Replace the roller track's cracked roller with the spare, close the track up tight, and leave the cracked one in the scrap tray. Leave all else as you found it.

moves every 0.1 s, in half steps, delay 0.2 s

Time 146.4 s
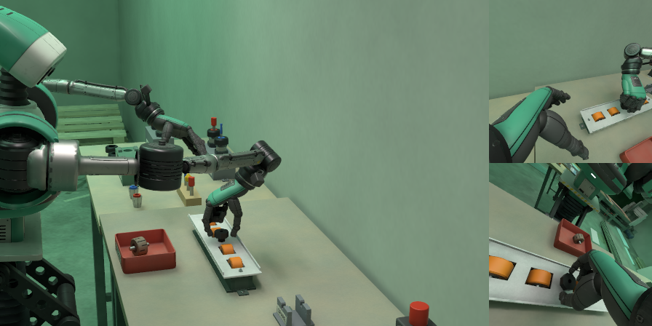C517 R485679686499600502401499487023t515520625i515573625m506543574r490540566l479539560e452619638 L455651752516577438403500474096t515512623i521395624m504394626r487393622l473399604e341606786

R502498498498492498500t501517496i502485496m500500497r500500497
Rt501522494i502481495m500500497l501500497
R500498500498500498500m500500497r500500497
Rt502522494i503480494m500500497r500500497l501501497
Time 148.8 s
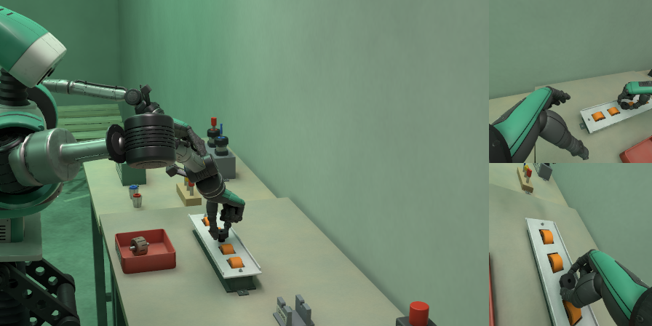C517 R485679686499600501566500575015t517526624i516569625m506544563r490543556l478542551e455594593 L455651752516577438403500474096t515512623i521395624m504394626r487393622l473399604e341606786

R504498496498606498500
R504498496498612498500e508508589
R504498496498614500500
R502498496498614500500e499524594
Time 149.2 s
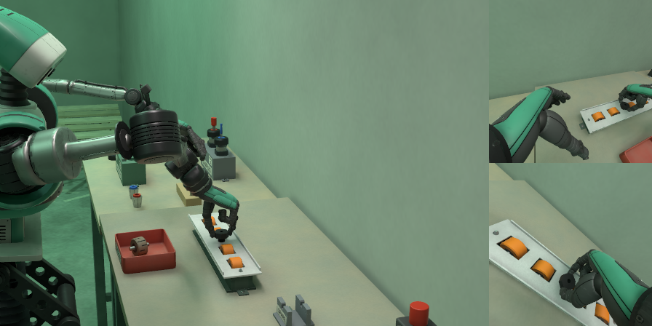C517 R485679686500600501599500514016t518525624i516568625m506544563r490543556l478542551e457596607 L455651752516577438403500474096t515512623i521395624m504394626r487393622l473399604e341606786

R502498496498612500500t499522493m500501500
R500498498498612500500e490538584
R500498498498610500500
R498498498498590500500
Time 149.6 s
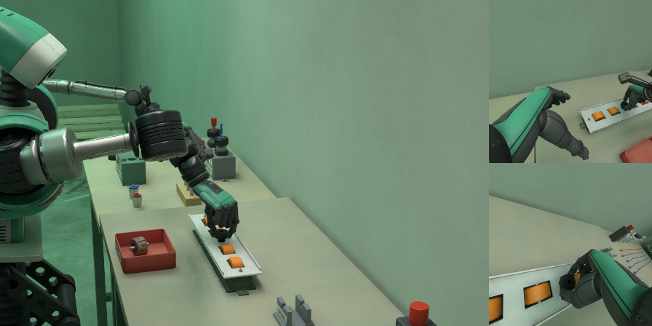C517 R486679686500600501578501437017t516524625i516566625m506545563r490543556l478542551e456603625 L455651752516577438403500474096t515512623i521395624m504394626r487393622l473399604e341606786

R498498498500564500500t501518496i501486496e489522537
R498498498500534500500t501506499i501495499
R498498498500512500500t500499500i500501500
Rt500499500
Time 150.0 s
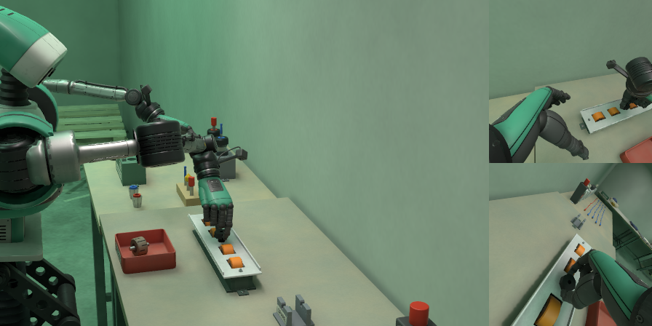C517 R486679686500600500529500404017t515524624i515567625m506545563r490543556l478542551e454608634 L456651752516577438403500474096t515512623i521395624m504394626r487393622l473399604e341606786

Rt500499500i500502500
Rt500498500i500502500
Rt500495500i500506500m500499502r500499501l500499501
Rm500499505r501497503l500500503
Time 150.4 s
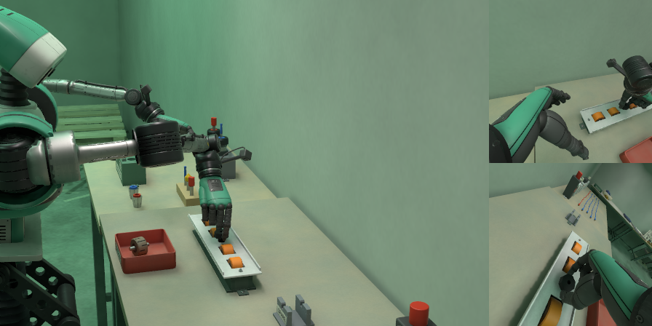C517 R486679686500600500527500404022t515521625i516569625m506545563r490543556l478542551e454608634 L455651751516577438403500474096t515512623i521395624m504394626r487393622l473399604e341606786

Rt500498499i499505500m500500506r500498506l501498505
Rm500500506l501499503
Rt500501500m500500505r500500503l501498504
R500500500m500499505r500500502
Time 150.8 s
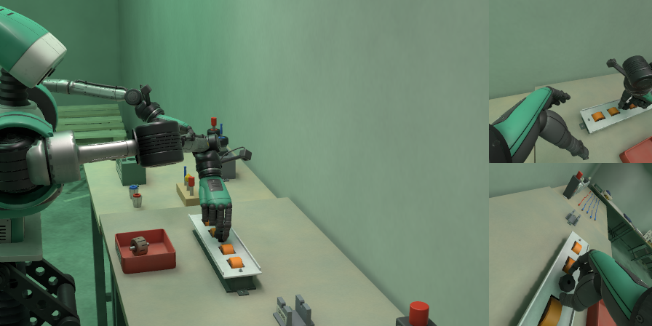C517 R486679686500600500527500404028t515517624i515575625m506545569r490540561l478540556e454608634 L455651751516577438403500474096t515512623i521395624m504394626r487393622l473399604e341606786

R500502500500492500500r500500502l501499503
R500504500500454500500r500500502l500500502
R502502498500414500500r500500502e513466451
R500498498500392500500r500500502
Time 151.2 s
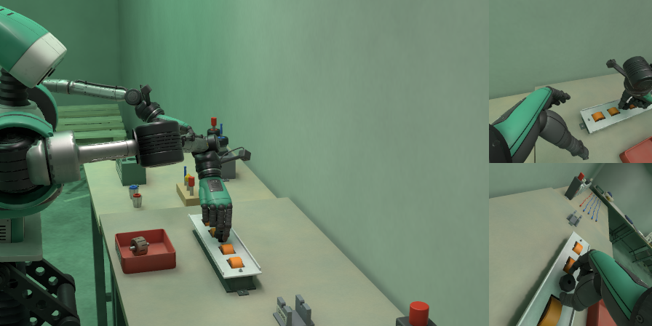C517 R486680686500600500540500408027t515518624i515576625m506544574r490540564l479539559e455607632 L455651752516577438403500474096t515512623i521395624m504394626r487393622l473399604e341606786

R500498498500388500500e511458423
R500498498500388500500
R500498498500388500500e502466408
R500500498502388500500
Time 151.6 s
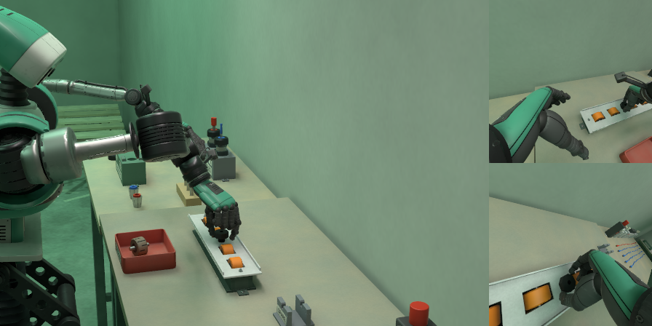C517 R486680686500600500594500466027t515518625i515576625m506544574r490540566l478539559e457599616 L455651751516577438403500474096t515512623i521395624m504394626r487393622l473399604e341606786

R500500500502388502500e494486409
R500502498500388502500
R500500498500392500500e486488437
R502498500502412500500e488478467
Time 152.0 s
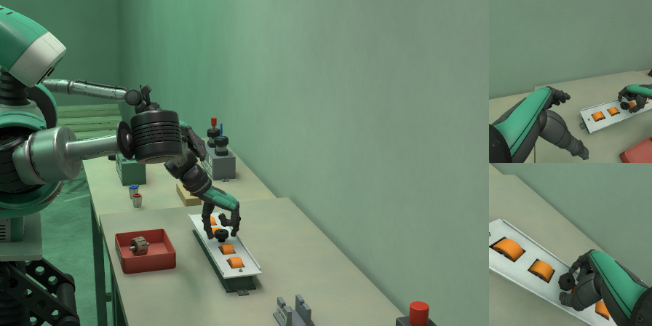C517 R485680686499600499589501546027t515518625i515576625m506544574r490540566l478539559e456595598 L455651751516577438403500474096t515512623i521395624m504394626r487393622l473399604e341606786

R504498500502432502500
R504496500502442502500
R502498500502446500500
R502500500502444500500e506558472
